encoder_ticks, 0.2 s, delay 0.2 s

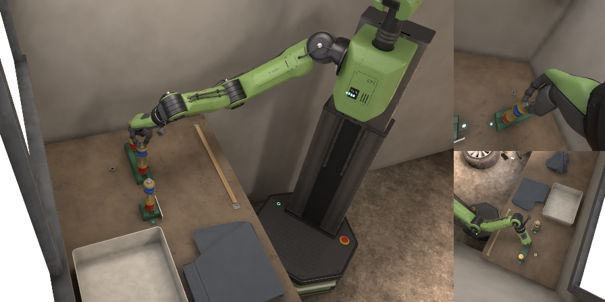R joints 34 39 77 -97 60, 541 -543 980, 0 0 -100, 19 -98 0, 0, tips 4 40 124, 25 57 125, 7 44 69, -10 41 61. Torso joints 741. Base. Camera 1356 154 2109, -62 -29 -73, -53 84 11
2437,2494,2922,941,2732,0,4,40,124,25,57,125,7,44,69,-10,41,61,741,0,0,2048

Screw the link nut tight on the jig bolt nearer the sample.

2438,2494,2917,943,2731,0,19,51,119,19,46,120,7,44,69,-10,41,61,741,0,0,2048
